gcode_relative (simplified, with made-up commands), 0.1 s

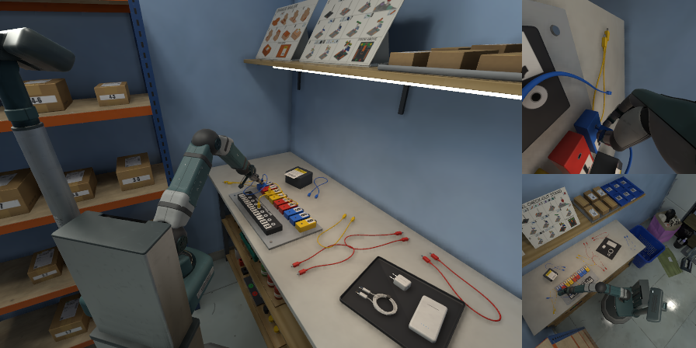R 776 -87 65, 42 -56 -71, 78 62 -3, 0, tips 17 36 124, 16 59 125, 6 45 63. Base. Camera -438 -438 742, 86 25 -45, 26 -96 -3

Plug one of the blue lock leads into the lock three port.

G91 G1 X-1.2 Y0.9 Z-0.2 A0.0 B0.0 C0.0 S0.6
